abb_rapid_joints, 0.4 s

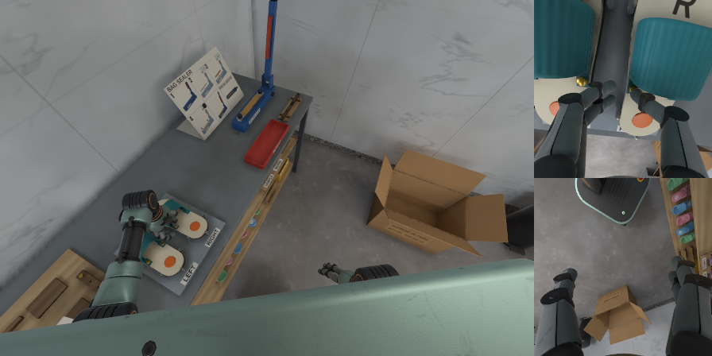R joints -51 0 135 0 -80 -32, 163 -240 955, 6 0 -100, 85 53 6, 126, tips 0 -75 146, 12 74 147, -12 74 147. L joints 6 11 78 12 -82 152, 451 311 876, 3 -1 -100, 90 -44 3, 19, tips 0 19 146, 12 -17 147, -12 -17 147. Torso joints 930. Base. Camera 117 -12 1679, 54 -7 -84, -13 -99 0
T_ROB_R: MoveAbsJ [-51.0,0.3,134.6,0.3,-80.0,-31.8], vmax, fine, tool0;
T_ROB_R: g_MoveTo 126.1;
T_ROB_R: Set_thumb [0.0,-74.9,145.6];
T_ROB_R: Set_index [11.5,73.7,146.7];
T_ROB_R: Set_middle [-11.5,73.7,146.7];
T_ROB_L: MoveAbsJ [6.3,10.8,77.6,11.5,-82.4,151.7], vmax, fine, tool0;
T_ROB_L: g_MoveTo 19.1;
T_ROB_L: Set_thumb [0.0,19.1,145.5];
T_ROB_L: Set_index [11.5,-17.2,146.6];
T_ROB_L: Set_middle [-11.5,-17.1,146.6];
Set_torso [930.4];
Set_base [0.0,0.0,0.0];

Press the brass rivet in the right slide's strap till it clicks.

T_ROB_R: MoveAbsJ [-51.2,0.3,134.8,0.2,-80.0,-31.9], vmax, fine, tool0;
T_ROB_R: Set_index [11.5,73.6,146.8];
T_ROB_R: Set_middle [-11.5,73.6,146.8];
T_ROB_L: MoveAbsJ [4.0,16.9,86.3,17.1,-90.4,153.1], vmax, fine, tool0;
T_ROB_L: g_MoveTo 18.9;
T_ROB_L: Set_thumb [0.0,18.7,145.9];
T_ROB_L: Set_index [11.5,-17.0,146.7];
T_ROB_L: Set_middle [-11.5,-17.6,146.5];
Set_base [-0.1,0.1,0.0];
